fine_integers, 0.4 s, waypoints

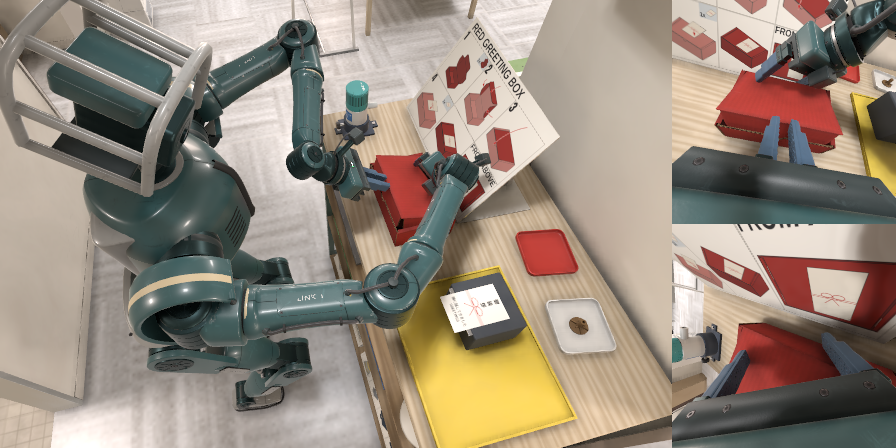R 591 49 65, 11 56 -82, 43 -77 -47, 101. L 454 35 121, 80 0 -59, 0 -100 0, 14. Base. Camera 217 -519 878, 12 53 -84, 97 -25 -2
59067,4904,6496,-25127,-5253,-3114,10066,45372,3546,12145,-28035,73,-14159,1395,0,0,0

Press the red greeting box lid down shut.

59059,4898,5555,-25391,-5243,-3079,10005,48423,3586,11788,-28478,122,-13191,1395,-10,8,-1
